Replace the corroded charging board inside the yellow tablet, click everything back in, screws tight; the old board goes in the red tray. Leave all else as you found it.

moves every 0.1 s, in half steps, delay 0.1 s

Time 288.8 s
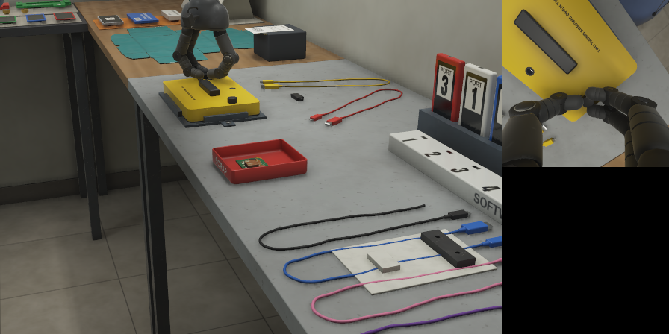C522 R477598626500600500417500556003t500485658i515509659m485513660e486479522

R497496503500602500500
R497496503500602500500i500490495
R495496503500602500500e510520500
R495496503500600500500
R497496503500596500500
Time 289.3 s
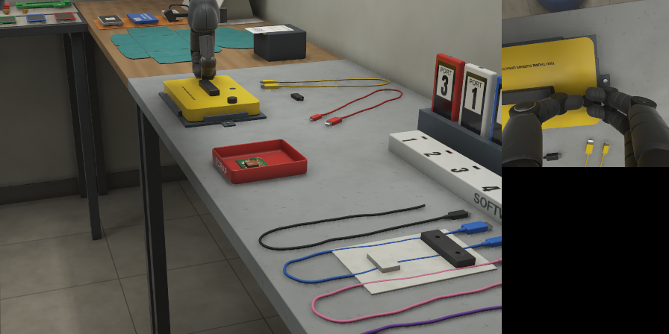C522 R476598626500600500495500600003t500485658i515509659m485513660e488483522

R497496503500598500500e508522500
R497496503500596498500
R498496501500572498500
R498496501500534500500
hold
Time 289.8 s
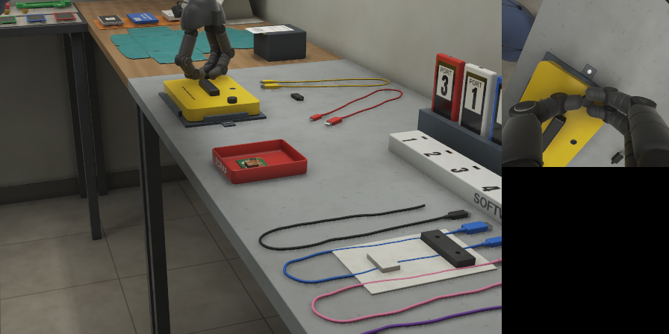C522 R475598626500600500569500572003t500485658i515509659m485513660e490486522

hold
R500494500500496498500t500511493i500493496m500488493
R500490500500486498500t500503498i500498499m500496498e496488501
R500490500500454500500t500499500i500501500m500501500
R500492500502420500500t500498500i500502500m500502500
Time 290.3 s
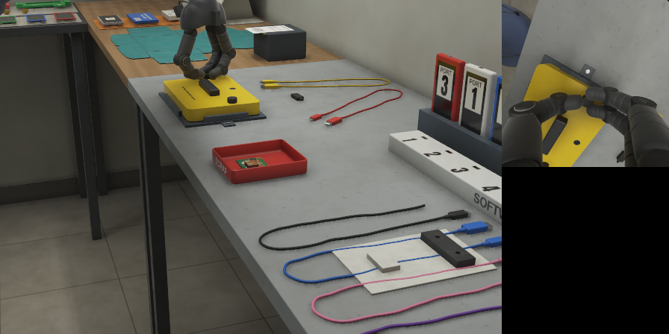C522 R476598626500600500570500572004t500485658i515509659m485513660e489486522

R500492500502402500500t500497499i500503499m500504499
R500494500502398500500t500496499i500505499m500505499
R500494500500398500500t500496500i500508500m500505499e495490503
R500496500500402500500t500499501m500502500
R500498498500402500500i500504501
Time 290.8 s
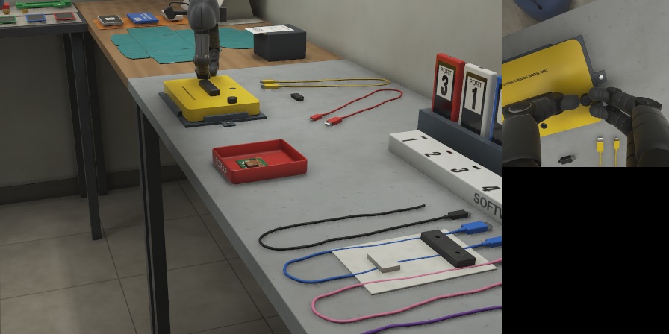C522 R476597626500600500505500600013t500480658i515514659m485517660e487481522

R500498498500402500500i500501501
R498496500502400500500e495492503
R498496501502402500500
R498498500500400500500
R498498501500400500500e492488508
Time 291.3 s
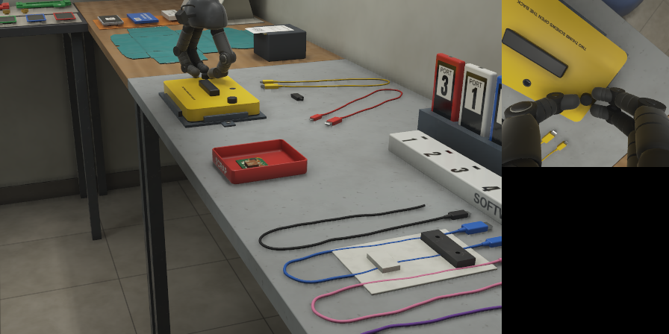C522 R476597627500600500426500567017t500480659i515519660m485519660e485477523

R497496503500400500500
R498496501502398500500
R498496501502398500500
R498498500500398500500e492486508
R498496501500398500500
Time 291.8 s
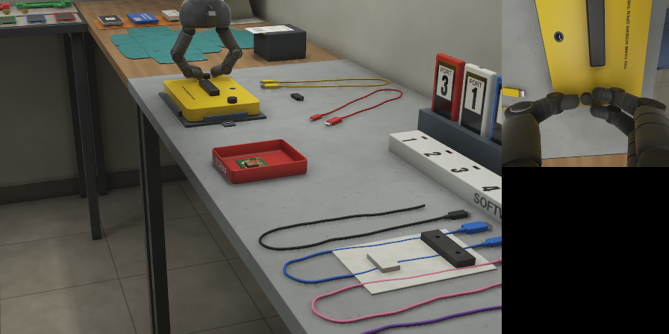C522 R477597627500600500402500482017t500480659i515519660m485519660e482471524

R496496501502398500500
R494496501502398500500
R494496499500398500500
R496496501500398500500e489484510
R496498499502398500500
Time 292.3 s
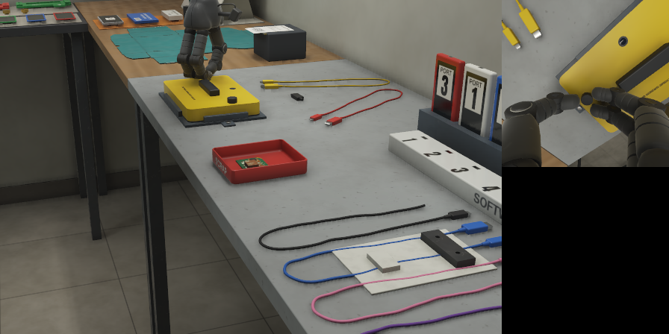C522 R476597628500600500464500407017t500480659i515519660m485519660e477465527

R496498499502398500500
R497496497500396500500
R494496499500396500500
R494496499502398500500e486484509
R497496497502400500500
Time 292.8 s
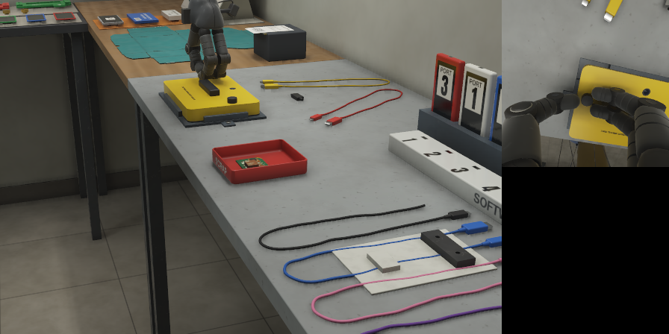C522 R476597628500600500554500416017t500480659i515519660m485519660e472459530

R499496496502398500500
R497496497500398500500
R497496497500398500500
R497496497500396500500e482482514
R497498497500412500500
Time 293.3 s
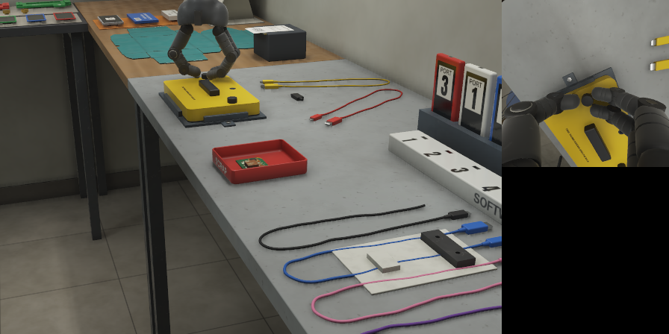C522 R475597627500600500600500492017t500480659i515519660m485519660e466452532

R499498498500450500500
hold
hold
hold
R496498499t500505500i500495500m500495500e513516497
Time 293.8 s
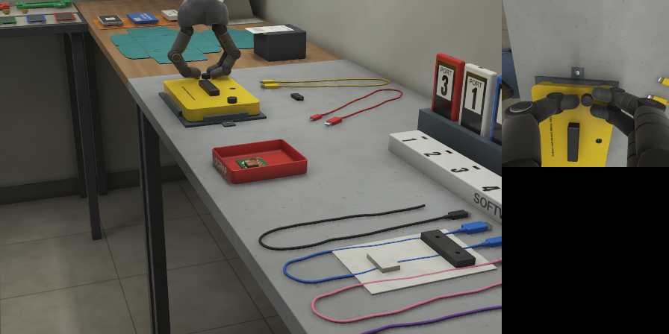C522 R476597627500600500595500532017t500480659i515519660m485519660e464449533

R496500499e520522494
R498500500500502500500t500505500i500495500m500495500
R498498500t500499500i500495500m500499500
R496498499500504500500i500494500
R496498499500506500500t500503498i500497498m500497498
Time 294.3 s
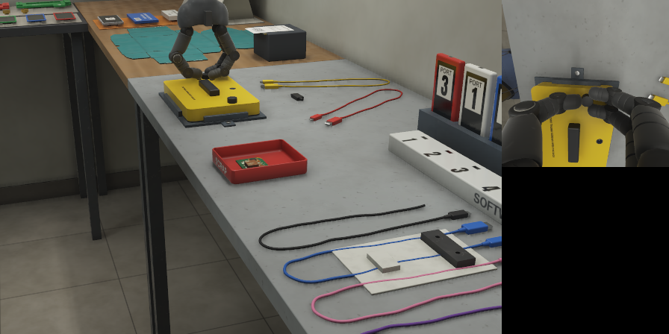C522 R476598627500600500595500531009t500483659i515514661m485515661e466452532

R496498499500516500500t500510494i500493495m500491495
R496498499500532500500t500516490i500489492m500486492
R496498501500560500500t500516490i500488492m500485492
R498496501500586500500t500515491i500487492m500485492
R500494502500598498500i500487493m500486493
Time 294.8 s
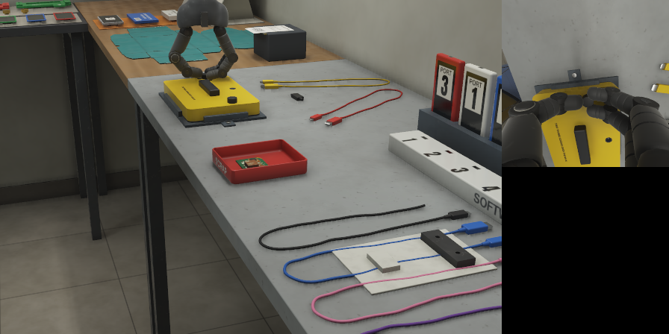C522 R475598627500600500600500506005t500486657i515512659m485513659e468453532

R500496502499600498500e529532491
R500496502499602498500
R500496500500602500500
R500496500500600498500
R498496500500600498500
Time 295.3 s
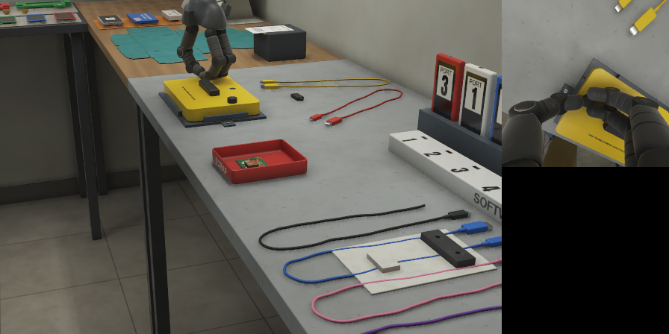C522 R476598628500600500567500425004t500486657i515512660m485513660e474460529

R498496500499600498500e522530495
R498496500498602500500
R500496498498600500500
R499496498498600500500
R499496498499600498500
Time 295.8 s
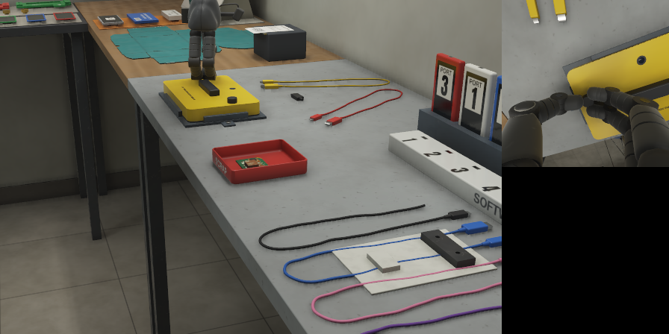C522 R476598628500600500482500402004t500486657i515512660m485513660e479467526

R499496498499600498500e518528494
R497496497500602500500
R496496499500600500500
R496496499498600500500
R496496499498600500500t500515492i500487492m500486492
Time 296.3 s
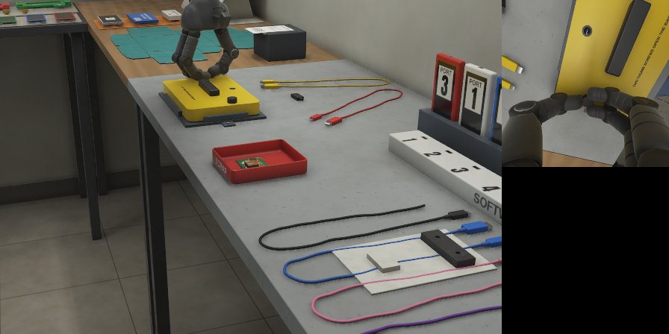C522 R477598627500600501416500446004t500486657i515512660m485513660e482473524

R496496499498602500500e517528496
R496496499500600500500
R496496499500600500500
R496496501500600500500
R496496501500600500500e513522499
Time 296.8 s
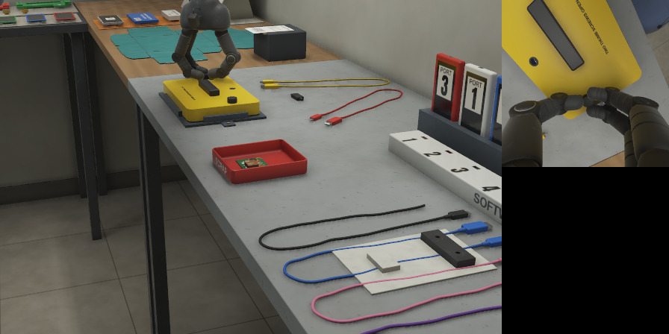C522 R477598626501600500409500542004t500486657i515512660m485513660e485478522

R496496501500602500500
R495496503500602502500
R495496503500600502500e510522500
R495496503500602500500
R495496503500600500500
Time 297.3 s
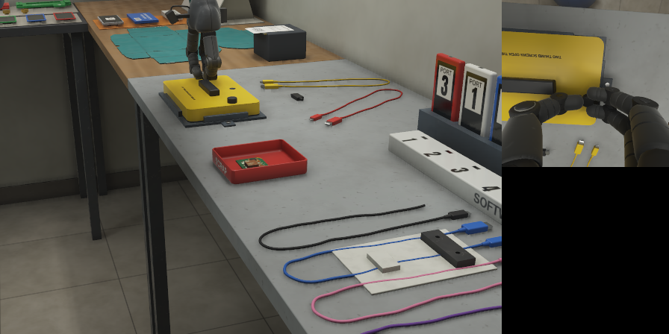C522 R476598626500600500477500597004t500486658i515511660m485512660e488482522

R495496503502602499500e512524493
R495496503502602499500
R495496503500598500500
R497496503500568500500i500486491m500485491
R497496503502530500500
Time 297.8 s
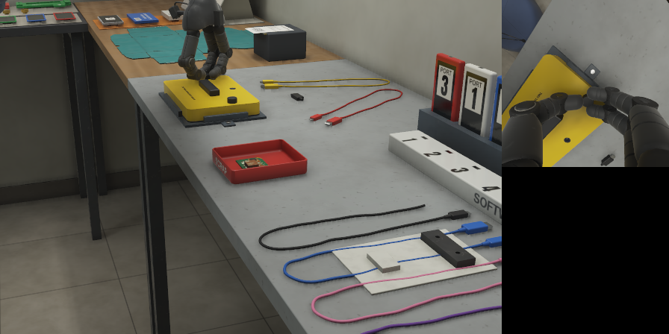C522 R476598626500600500555500583004t500486658i515512660m485512660e489485522

hold
hold
R498492501500494498500t500512493i500488492m500487492
R498490501500486498500t500505497i500495497m500494497e495490503
R500490502500454500500t500499500i500501500m500501500
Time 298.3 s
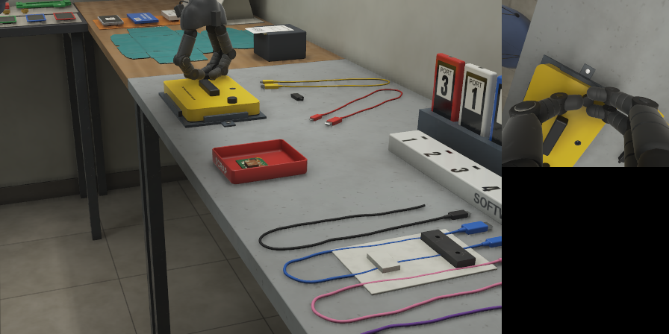C522 R476598626500600500572500569004t500486658i515511660m485512660e489485522

R500490500502420500500t500498500i500502500m500502500
R500492500502402500500t500498500i500503500m500503500
R500492500502398500500t500497499i500504499m500504499
R500492502500398500500t500496500i500506499m500505499e495490503
R500496500500400500500t500496500i500504499m500504499
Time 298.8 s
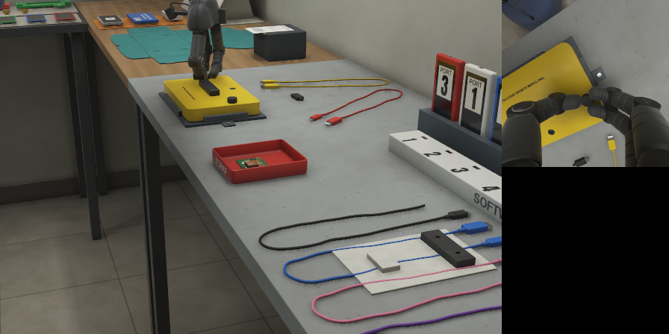C522 R476597626500600500514500599011t500482658i515515661m485515661e487481522

R500498500500402500500t500499501m500502500
R500498500502402500500
R498496500502402500500
R498496500500400500500t500501500e495490505
R498498501500402500500
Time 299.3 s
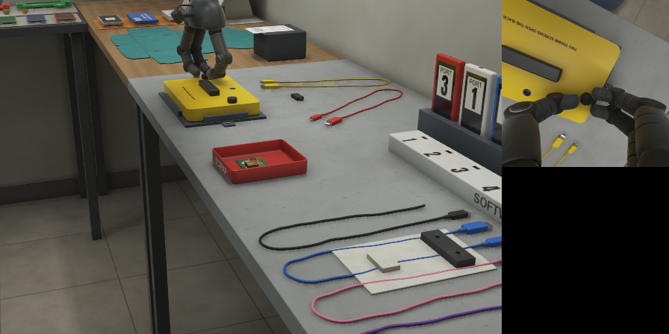C522 R477597627500600500431500573017t500479659i515519660m485519660e485476523

R498498501500402500500
R498496501502400500500
R498496501502398500500
R498498500500398500500e492488508
R498496501500398500500
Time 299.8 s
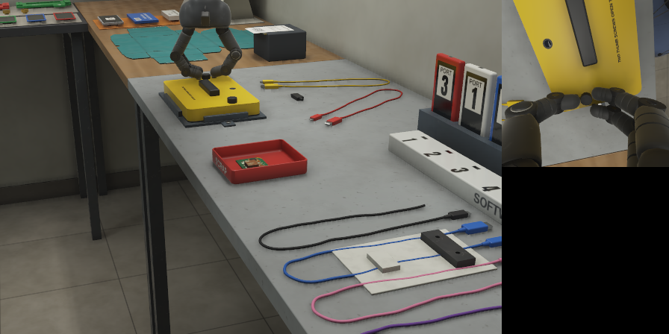C522 R477597627500600500400500491016t500480659i515519660m485519660e482471524

R498496501500398500500
R496496501502398500500
R494496499502400500500
R494496499502398500500e490486508
R496496499500398500500
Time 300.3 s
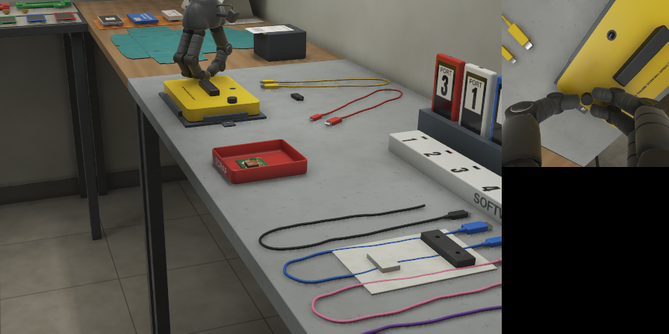C522 R476597627500600500447500415016t500480659i515519660m485519660e478465527

R496498501500396500500
R496498499502398500500
R494496499502398500500
R497496497502396500500e486484509
R496496499500396500500
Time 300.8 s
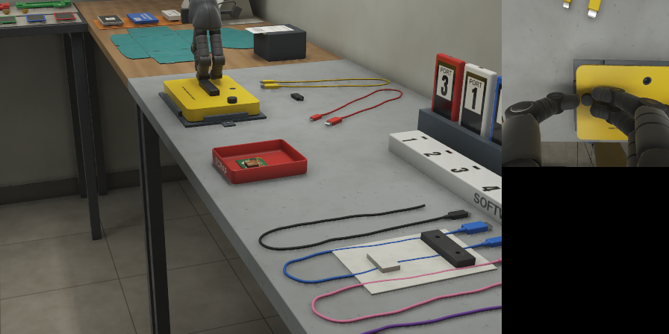C522 R476597628500600500536500407016t500480659i515519660m485519660e473459529

R497498497500398500500
R497496497500398500500
R497496497502398500500
R497496497502396500500e483484510
R497496495500398502500
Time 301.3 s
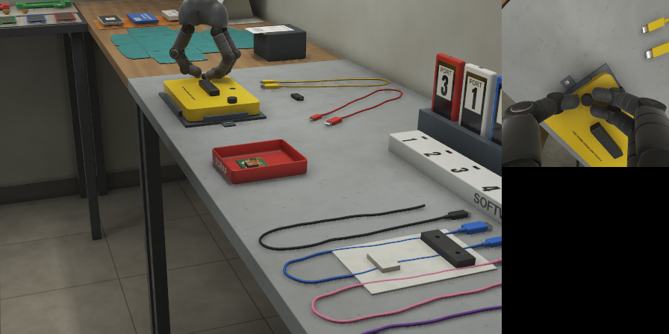C522 R476597627500600500596500474016t500480659i515519660m485519660e466452532

R497498497500414502500
R498498500500452500500
R498496500
hold
R499496498500500500500
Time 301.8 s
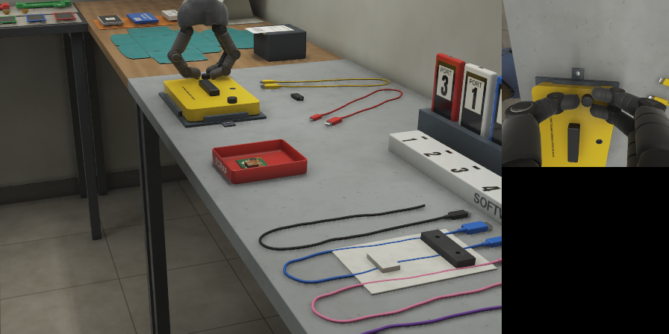C522 R475597627500600500595500532016t500480659i515519660m485519660e462448535

hold
hold
R496500499t500505500i500495500m500495500e515516495
R496502499500502500500e525524492
Rm500495500e525526490
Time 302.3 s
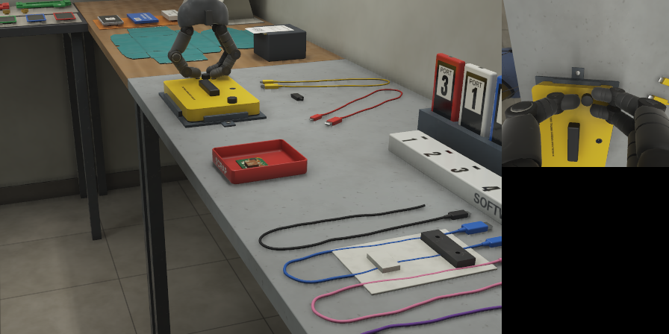C522 R475597627500600500595500532014t500481659i515518660m485518660e463449534

R498498500500502500500t500499500i500495500m500499500e523524491
R498498500500504500500t500502498i500498499m500498498e523524491
R496498501500506500500t500509495i500493497m500493496e525526492
R496498501500516500500t500515491i500489493m500488493e529534489
R496496501500532498500t500512493i500491495m500489495
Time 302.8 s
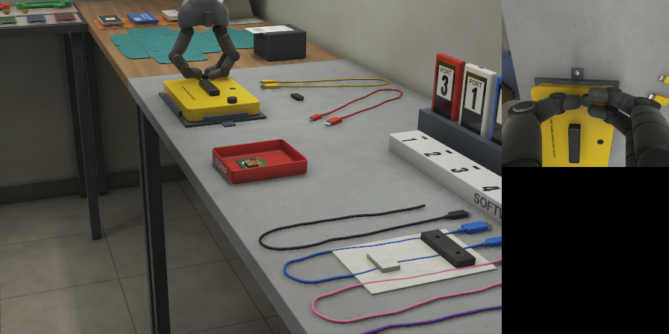C522 R476598627500600500596500529008t500484658i515514660m485515660e468454531

R498496501500560498500t500512493i500489494m500487494e524528493
R498496501500586500500i500490494m500488494
R498496501500598500500i500489493
R498498501500600500500t500514491i500488492m500486492
R498498501500600500500i500487492e524534493
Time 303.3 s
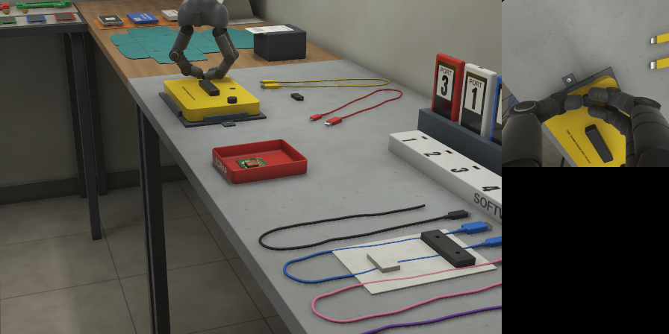C522 R476598627500600500596500471007t500485658i515514660m485515660e474460528

R498496501500600500500t500516491i500486492m500484492
R498496500500600500500
R498496500500602500500
R498498500500600500500e522532493
R498498500500598498500
